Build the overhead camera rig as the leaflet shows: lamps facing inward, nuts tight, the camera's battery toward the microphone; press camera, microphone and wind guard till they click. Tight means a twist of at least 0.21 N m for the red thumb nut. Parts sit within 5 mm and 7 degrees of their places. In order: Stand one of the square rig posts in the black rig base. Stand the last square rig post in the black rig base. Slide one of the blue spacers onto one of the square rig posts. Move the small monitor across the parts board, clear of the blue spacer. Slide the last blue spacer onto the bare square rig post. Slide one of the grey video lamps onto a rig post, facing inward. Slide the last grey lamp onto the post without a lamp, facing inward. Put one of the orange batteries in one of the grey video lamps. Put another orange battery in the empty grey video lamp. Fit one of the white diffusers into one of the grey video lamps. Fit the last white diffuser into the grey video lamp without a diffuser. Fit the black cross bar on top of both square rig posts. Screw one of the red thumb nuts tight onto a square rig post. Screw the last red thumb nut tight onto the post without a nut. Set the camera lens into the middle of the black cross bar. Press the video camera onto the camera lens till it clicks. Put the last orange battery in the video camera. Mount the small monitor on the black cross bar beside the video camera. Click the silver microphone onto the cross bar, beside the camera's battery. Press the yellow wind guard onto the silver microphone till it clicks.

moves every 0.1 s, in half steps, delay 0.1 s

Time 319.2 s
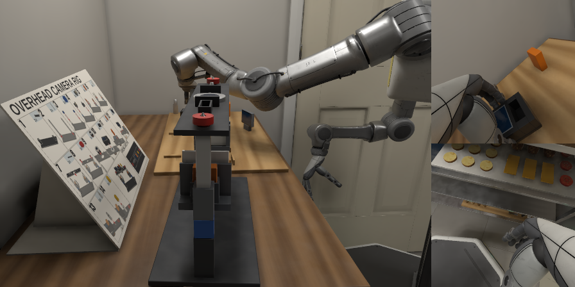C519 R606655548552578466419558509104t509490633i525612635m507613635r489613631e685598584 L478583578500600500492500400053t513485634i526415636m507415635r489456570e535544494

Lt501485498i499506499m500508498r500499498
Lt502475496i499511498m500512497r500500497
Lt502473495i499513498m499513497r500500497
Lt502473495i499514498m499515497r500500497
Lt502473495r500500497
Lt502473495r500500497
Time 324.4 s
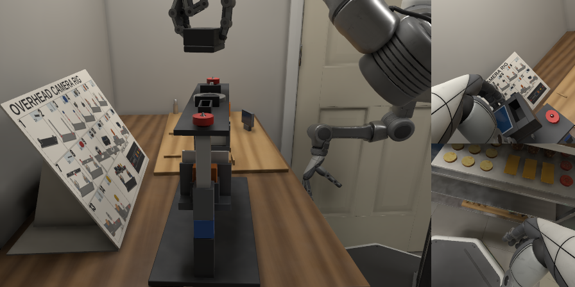C519 R606655547552578466419558509104t509490633i525612635m507613635r489613631e685598584 L496502415500600501599500483052t513485634i526416636m507416635r489453560e575512377

L512496405497474501500t501472495e540498479
L512528417498478499500t501472494e537528485
L507554448498486499500t501472494
L503564479t501472494
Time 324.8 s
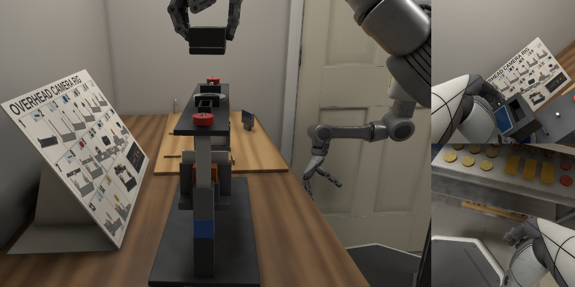C519 R606655547552578466419558509104t509490633i525612635m507613635r489613631e685598584 L498507398500600500600500498052t513485634i526416636m507416635r489453560e583516374

L503556495t501472495
L504542500t501473495
L506522501t501473494
L504504500t501472494
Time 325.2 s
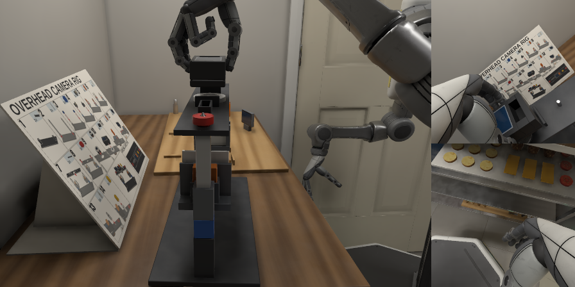C519 R606655547552578466419558509104t509490633i525612635m507613635r489613631e685598584 L498517398500600500600500499052t513485634i526416636m507416635r489453560e587522373

Lt501472494
Lt501473495
Lt501473495
Lt501473494
Lt501472494
L505494503t501472494
Lt501473494
Lt501473494
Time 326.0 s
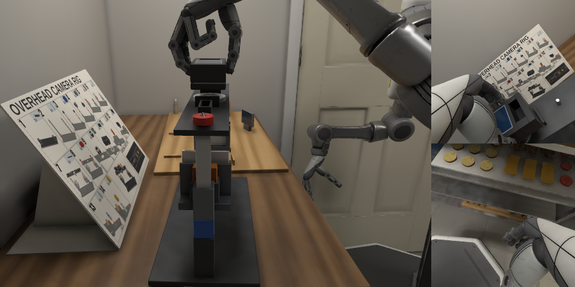C519 R606655547552578466419558509104t509490633i525612635m507613635r489613631e685598584 L498517398500600500600500499052t513485634i526416636m507416635r489453560e587522373

Lt501473495
Lt500473495
L502498501t500473495
L502502501t500472495
L502506501500502500500t500472494
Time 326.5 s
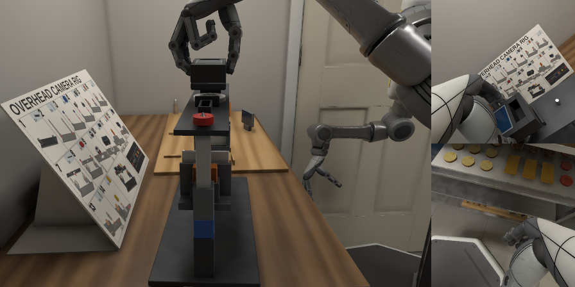C519 R606655547552578466419558509104t509490633i525612635m507613635r489613631e685598584 L498518398500600500600500499052t513485634i526416636m507416635r489453560e587522373

L502506501t500472494
L503506502t500472494
L504506500t500472494
L504506500t500472494
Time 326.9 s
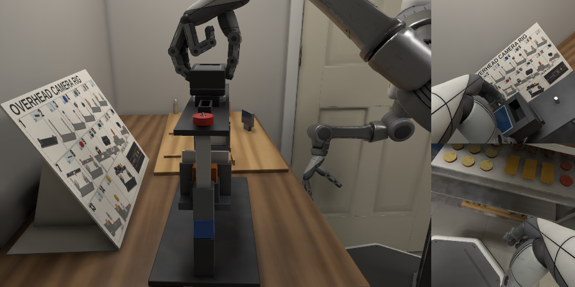C519 R606655547552578466419558509104t509490633i525612635m507613635r489613631e685598584 L498520398501600500600499498052t513485634i526416636m507416635r489453560e587524374

L503506502t500473494
L503504502t500473494
L504504500t500473495i499513498
L504506500t500473495
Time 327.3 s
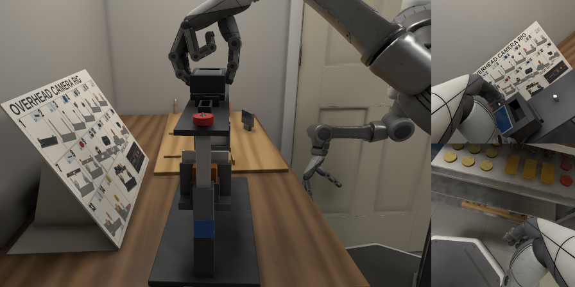C519 R606655548552578466419558509104t509490633i525612635m507613635r489613631e685598584 L498522398500600500600500498052t513485634i526416636m507416635r489453560e588525374

L503510499t500473495
L503512499t500473495
L503496499t500473495
Lt500473495
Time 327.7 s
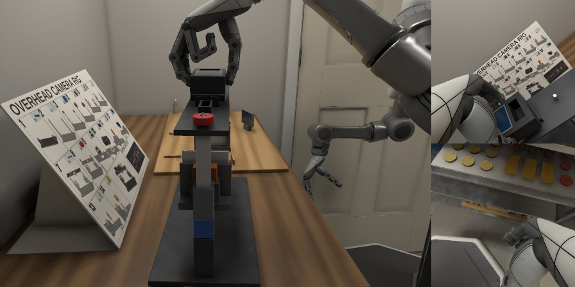C519 R606655548552578466419558509104t509490633i525612635m507613635r489613631e685598584 L498522398500600500600500498052t513485634i526416636m507416635r489453560e588525374

Lt500472495
Lt500472495i499512498
Lt500472495
Lt500472495
L504498500t500480497i499509499m499510498
Lt500494500i500503500m500503500
Lt500501500i500499500m500499500
L504496500
L503494502t500501500i500499500
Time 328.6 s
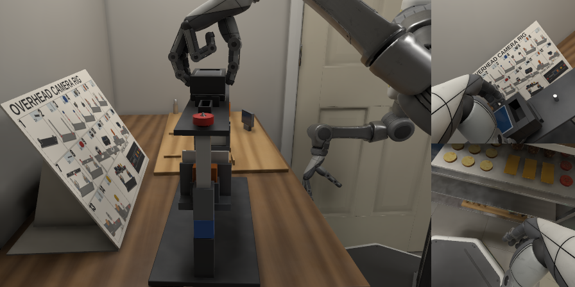C519 R606655547552578466419558509104t509490633i525612635m507613635r489613631e685598584 L498522398500600500600499498056t512487634i526414636m507414635r489453560e588525374

L502484501m500500499
L502472501t500503500i500497500m500497500
L503464502t499506500i500493500m500493500r500502503
L504466500t499508500i500491500m500491501r500501505
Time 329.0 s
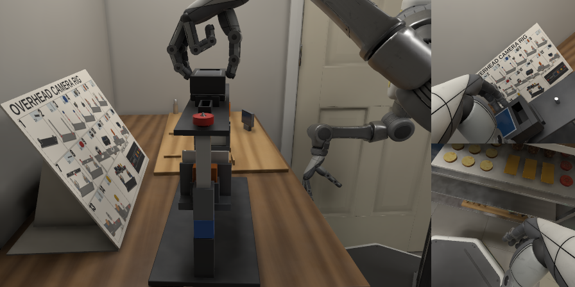C519 R606655547552578466419558509104t509490633i525612635m507613635r489613631e685598584 L498516398500600500600500498066t512491634i526409636m507409635r489454562e586522374

L503478499t499509500i499490500m500490500r500501506
Lt499509500i499490500m500490500r500501506
Lt499505500r500501505
Lr500502504
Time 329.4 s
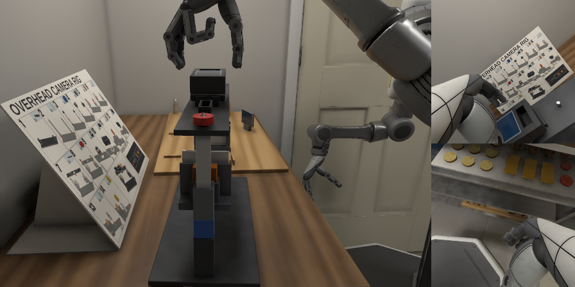C519 R606655547552578466419558509104t509490633i525612635m507613635r489613631e685598584 L498515398501600500600499498086t510501634i525398636m507399636r489455569e585521374

Lr500501502
Lt500501500i499498500m499507499
Lt499504500i496494500m498530490
Lt499507499i493492499m499550466
Lt499508499i493493498m501543451
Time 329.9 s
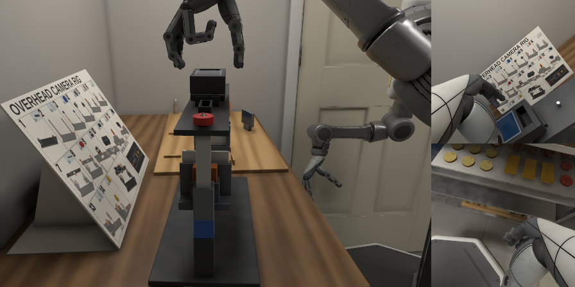C519 R606655547552578466419558509104t509490633i525612635m507613635r489613631e685598584 L498515398500600500600499498081t510503634i523393636m505420629r489457571e585521374

Li495497499m502521463
Lm501505483
Li499500500m500501493
Lm500500495
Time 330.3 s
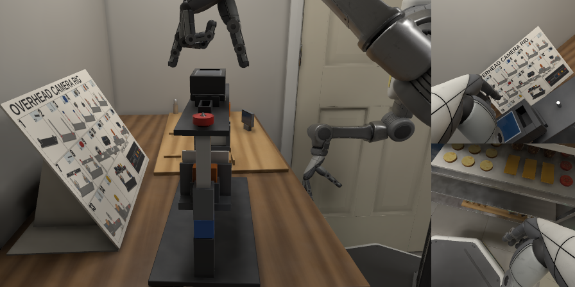C519 R606655547552578466419558509104t509490633i525612635m507613635r489613631e685598584 L498515398500600500600499498074t509510633i516388634m507453585r489457571e585521374

hold
Le485516510
Le473532519
Le468536523
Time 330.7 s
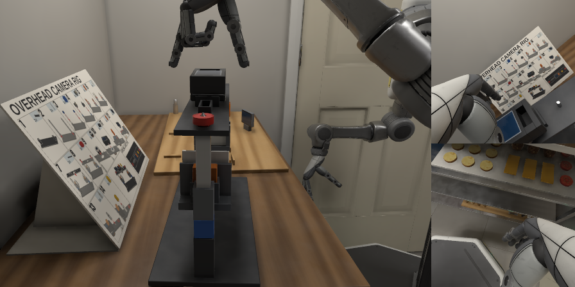C519 R606655547552578466419558509104t509490633i525612635m507613635r489613631e685598584 L498514398500600500600500498073t509510633i516389635m507453581r489457571e582524376

Le468528523
hold
hold
L506482510500502500500t500497501i500501501e501480494
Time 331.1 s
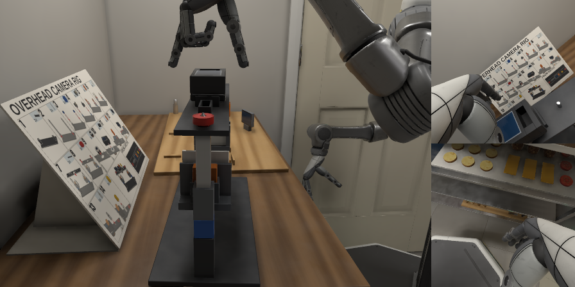C519 R606655547552578466419558509104t509490633i525612635m507613635r489613631e685598584 L497515398500600500600500498073t509510633i516389635m507453581r489457571e579528378

L506468525502506501500t501494501i500504501e505460487
L507480551503512499500t501491501i500508501e518454481
L509500575503516499500t502490500i500509500e527452478
L511516592504520500500t502491500i500510500e513474489
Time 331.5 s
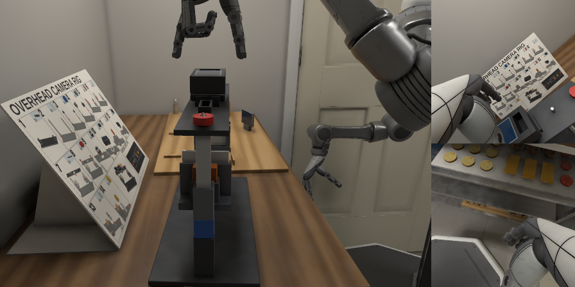C519 R606655548552578466419558509104t509490633i525612635m507613635r489613631e685598584 L498511406501600501600499491062t510502634i516396636m507453581r489457571e582518375

L512524598507522500500t502491500i500510500e497496501
L510526601507522500500t502491500i500505500
L510526601505522499500t501497500i500504500
L511528599505522499500t501497500i500504500
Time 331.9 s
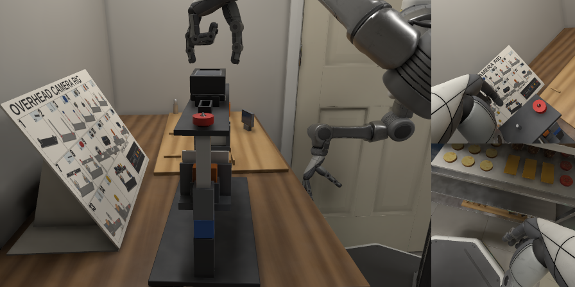C519 R606655547552578466419558509104t509490633i525612635m507613635r489613631e685598584 L500517430502600503596499474045t512490634i516406635m507453581r489457571e580517376

L511528599507522500500t500499500i500503500e473506514
L511526599507522500500t500490500i500510500m500500498r500500499e469506517
L510526601507522500500t500499500i500501500m500501500r500500501
L510526601507522500500t500498500i500504500
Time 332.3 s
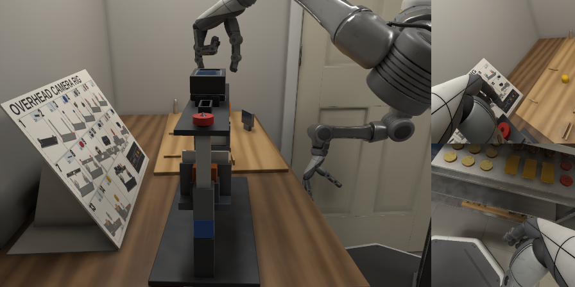C519 R606655547552578466419558509104t509490633i525612635m507613635r489613631e685598584 L502523449504600506592499460036t513485634i516413636m507453579r489457570e573515379

L511526599507522500500t500503500i500497500m500500501r500500501
L511526599507522500500i500498500
L510526601505522499500
L509526603505524499500
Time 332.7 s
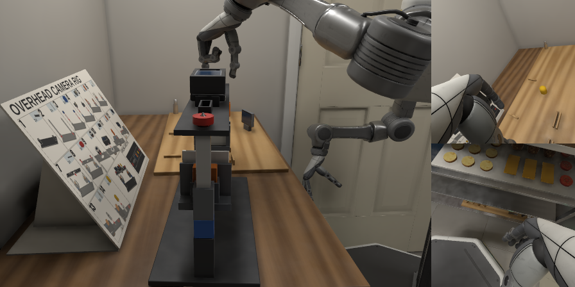C519 R606655547552578466419558509104t509490633i525612635m507613635r489613631e685598584 L503530471507599508584499445039t512487634i516411636m507453580r489457572e565507383

L510526601507522500500
L510526601507522500500e442502547
L510526601508522498500e433546558
Re498500499 L509526603508522498500
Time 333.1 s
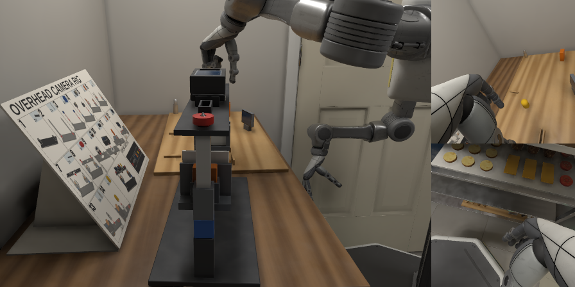C519 R606655547552578466419558509104t509490633i525612635m507613635r489613631e685599584 L505536493510599509573498432040t512488634i516411636m507453580r489457572e552506393

L509526603505522499500
L511524604505522499500
L511526604505522499500
L511526604505522499500
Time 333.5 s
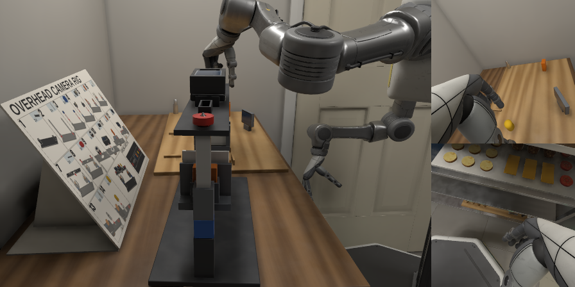C519 R606655547552578466419558509104t509490633i525612635m507613635r489613631e685598584 L507542515514598510561499421040t512488634i516411636m507453580r489457572e539519411

L511526604504522498500
L509526603504522498500
L511526604504522498500
L511526604504522498500
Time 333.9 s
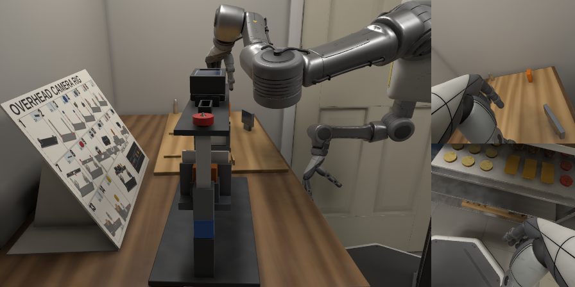C519 R606655548552578466419558509104t509490633i525612635m507613635r489613631e685598584 L508549537519598509547499412040t512488634i516411636m507453580r489457572e530528431

L511526604504522498500
L512526602504522498500
L511526604504522498500
L511526604503522499500
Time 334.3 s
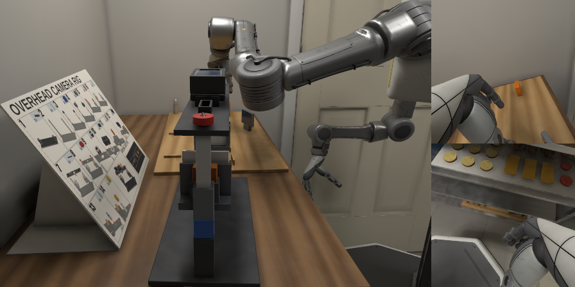C519 R606655547552578466419558509104t509490633i525612635m507613635r489613631e685598584 L510555559524597507531499405040t512488634i516411636m507453580r489457572e526533452

L511526604503522499500
L511526604504522498500
L510526601504520498500
L510522589503518499500
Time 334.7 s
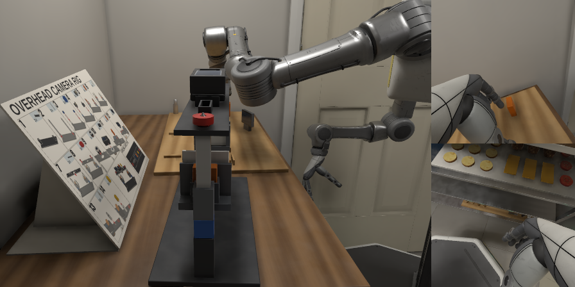C519 R606655548552578466419558509104t509490633i525612635m507613635r489613631e685598584 L512562583528596504513500401040t512488634i516411636m507453580r489457572e526534475

L509520575503516499500
L508514561503512499500
L506508545502508501500
L504504525
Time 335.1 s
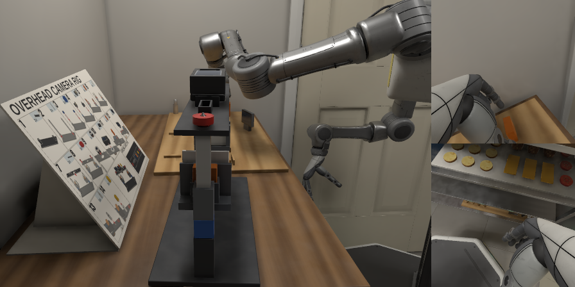C519 R606655548552578466419558509104t509490633i525612635m507613635r489613631e685598584 L513566596530595502504500400040t512488634i516411636m507453580r489457572e529533490

hold
L503498499500502500500
hold
hold
